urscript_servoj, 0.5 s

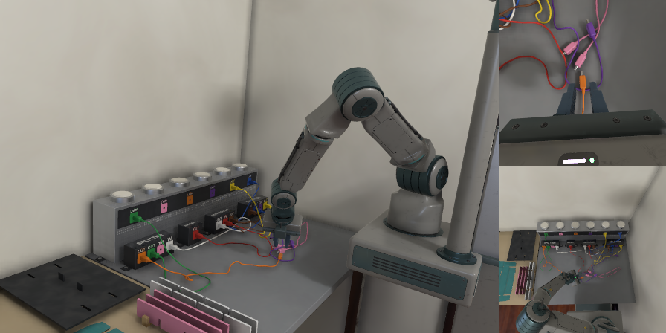R joints -74 53 -42 127 12 20 98, 406 139 62, 19 -46 -87, -92 -39 0, 22. Torso joints 586. Camera -154 1229 573, 53 -82 -22, -83 -55 8
servoj([-1.2996, 0.9215, -0.7308, 2.2135, 0.2141, 0.3558, 1.7126])
rq_move(204)
set_torso([0.586])

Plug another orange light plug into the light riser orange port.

servoj([-1.1977, 1.0220, -0.6559, 2.1834, 0.2544, 0.2673, 1.7036])
